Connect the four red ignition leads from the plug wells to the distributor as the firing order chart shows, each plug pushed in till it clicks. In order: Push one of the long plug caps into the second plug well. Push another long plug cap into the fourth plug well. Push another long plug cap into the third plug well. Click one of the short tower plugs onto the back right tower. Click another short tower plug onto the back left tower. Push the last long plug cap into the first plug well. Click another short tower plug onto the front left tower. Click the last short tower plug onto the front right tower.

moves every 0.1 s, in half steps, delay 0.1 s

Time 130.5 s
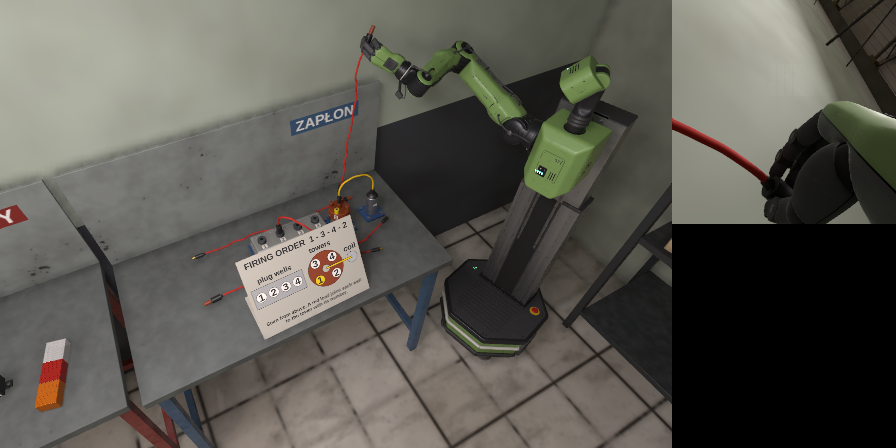C548 R532663598456473586428453449016t516531624i524563625m506563625r490543556e619691625

R536446482509494509500t502522492
R539444478509492509500
R545442478509490511500
R549442478509488511500
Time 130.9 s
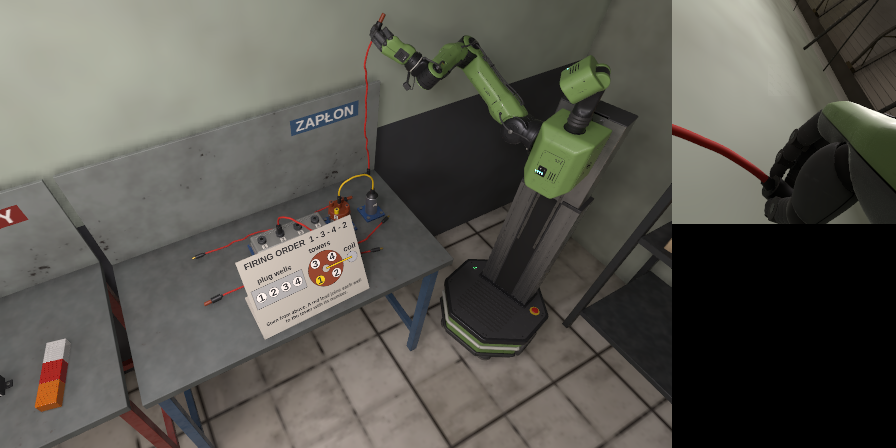C548 R538653594454466582433452443016t515532624i524562625m506562625r490543556e622688626

R555442476509486511500
R558444474510486513500
R563448470512482512500
R566454466512478512500
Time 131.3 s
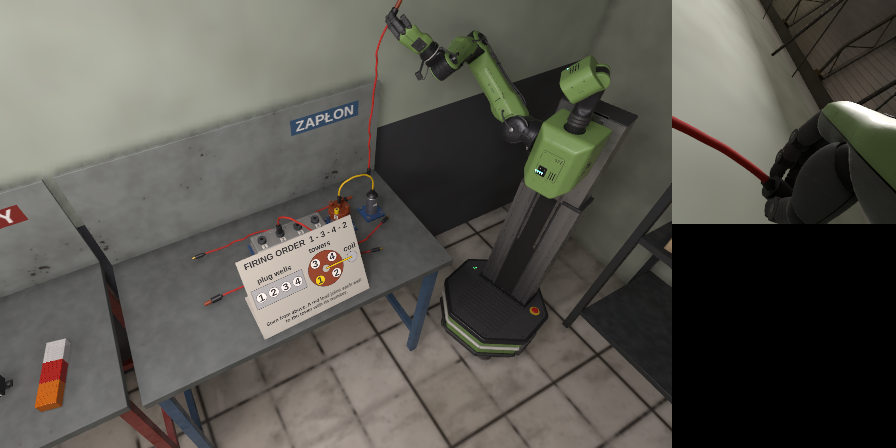C548 R551639588449455573445452432016t515532624i524562625m506562625r490543556e631685630

R564464463511474510500
R560474458511470510500
R550490454510466507500
R540502452506464504500
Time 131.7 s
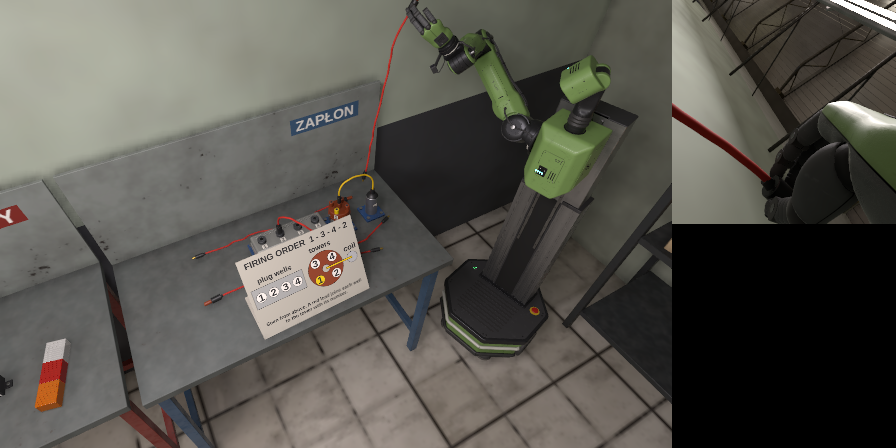C548 R563633580440446559462454420016t515532624i524562625m506562625r490543556e636686634

R531512451505464502500
R525518452504464500500
R520524452503464497500
R515528450503464497500
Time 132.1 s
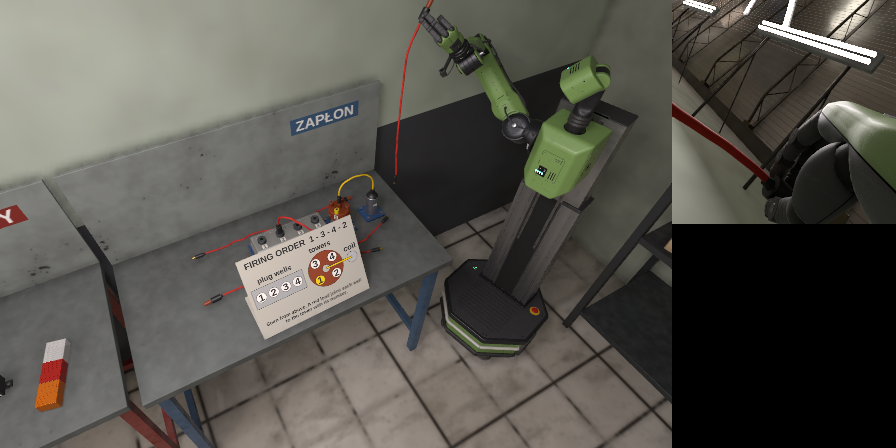C548 R570636567425444536489458410016t515532624i524562625m506562625r490543556e634694638

R513530450502464495500
R510532449501464493500
R509534450500464491500
R509536450500464491500
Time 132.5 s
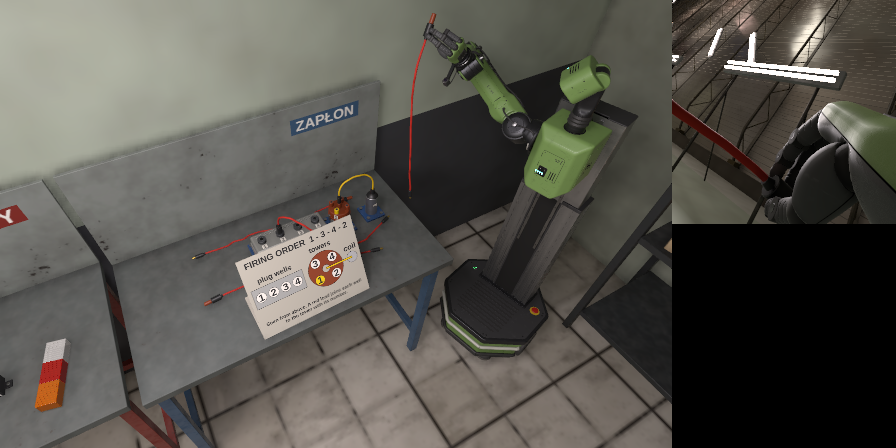C548 R572642557417447516509459409016t515532624i524562625m506562625r490543556e629700638

R509536450500464489500
R507538451500466489500
R505538452500466489500
R504538455499466487500
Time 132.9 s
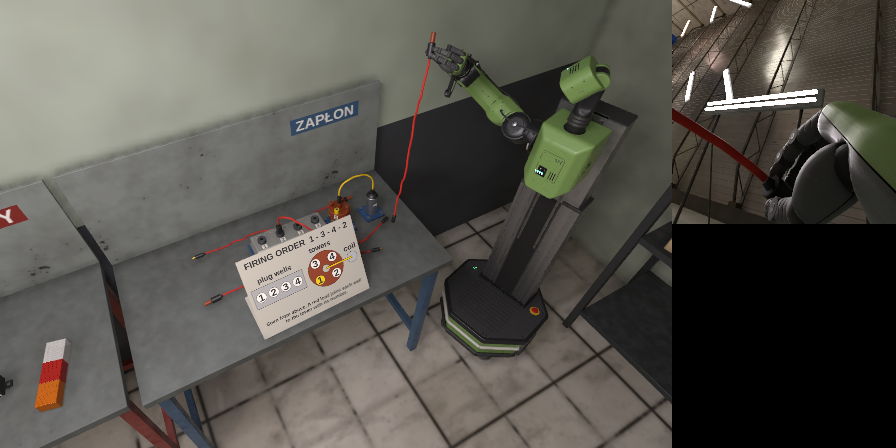C548 R573650545412453494529457415016t515532624i524562625m506562625r490543556e621709637

R505538456498468486500
R505536458497470488500
R507534462497474488500
R504534465499476487500
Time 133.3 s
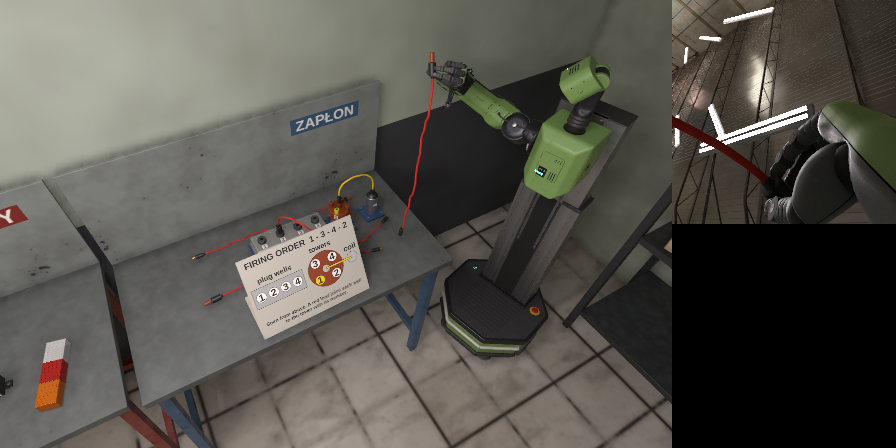C548 R574659535412462473545452425016t515532624i524562625m506562625r490543556e613719633

R503530468499476487500
R500528471499476487500
R491526475499476487500
R481522478498476486500
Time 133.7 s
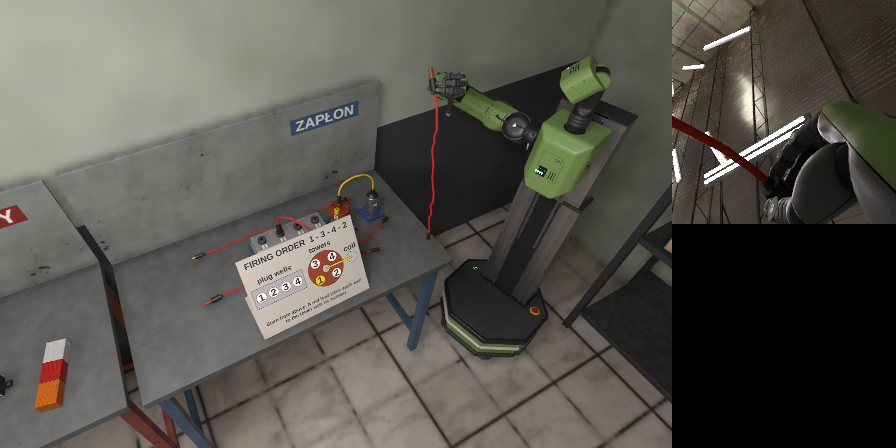C548 R575666527415469457553446434016t515532624i524562625m506562625r490543556e608726630

R469518485498476486500
R462516493501478487500t504522492
R457512502501482488500
R461508506500484491500
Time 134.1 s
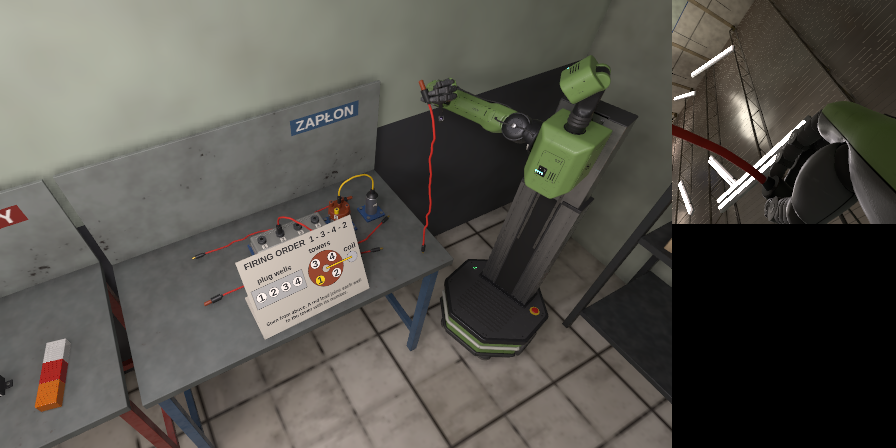C548 R569671523421478443557440445016t516532624i524562625m506562625r490543556e605731627

R476506504499490494500
hold
hold
hold
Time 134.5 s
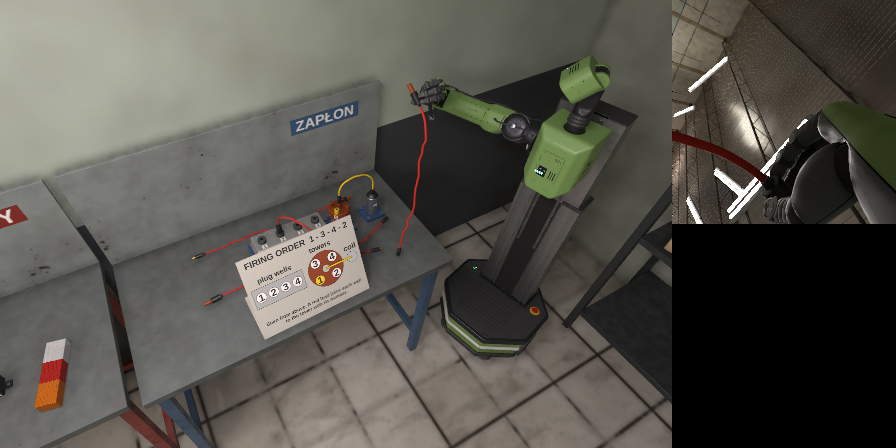C548 R563673523425481437559437449016t516532624i524563625m506562625r490543556e604733626

hold
R498500501
R483504505500494496500
R465508511501488493500
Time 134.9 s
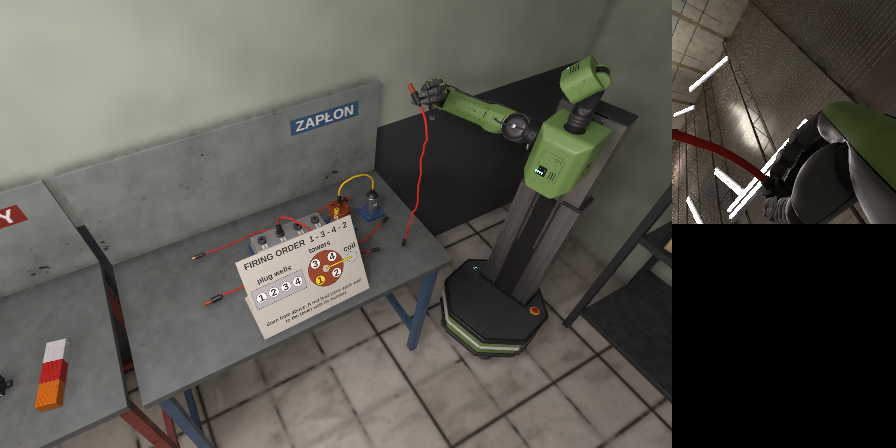C548 R563673523425481437559437449016t516532624i524563625m506562625r490543556e604733626

R459512516502488490500
R460516518502488490500
R462518519502486490500
R461520522501486488500t502522492m499490496
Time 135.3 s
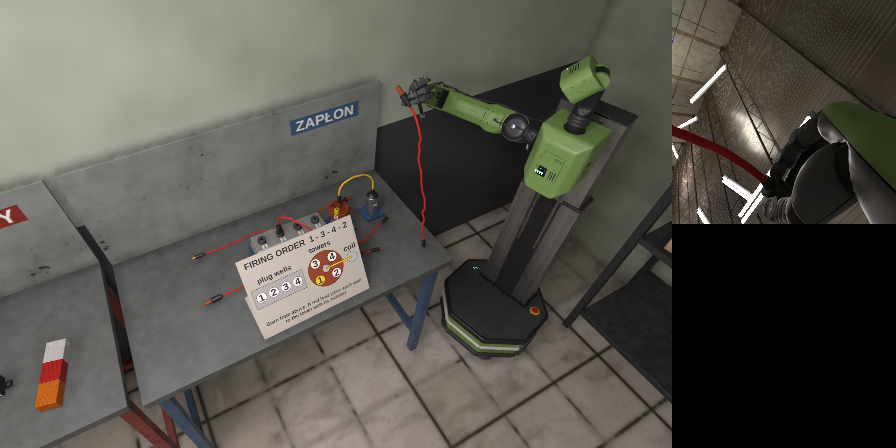C548 R554676527431488429559434454016t516532624i524563625m506562625r490543556e604735626

R461522526501486488500
R463524530502486490500
R464530533501484488500
R465534535503484488500t502520493i498490497m500492497
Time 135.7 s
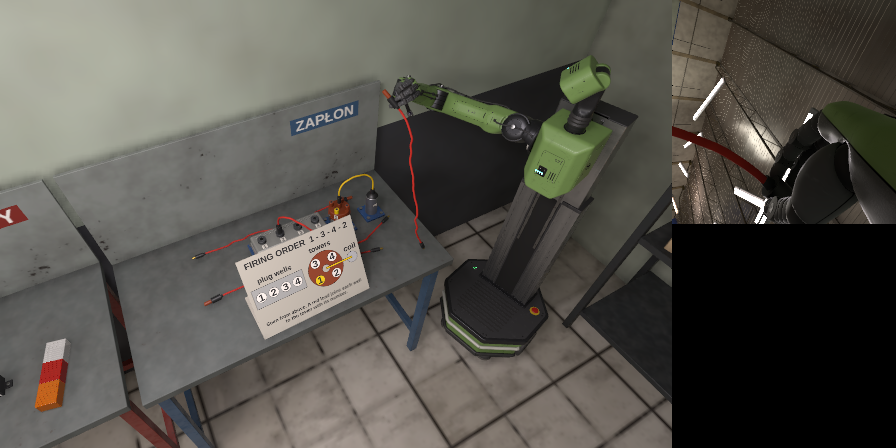C548 R547680532438493422559430459016t516532624i524563625m506562625r490543556e604736625

R468534536503486488500t502522492i498489496m500491496
R472532536501488488500
R481528530502488490500t501519494i499490497m500492497
R487522525503492492500t502521493i499489497m500491497
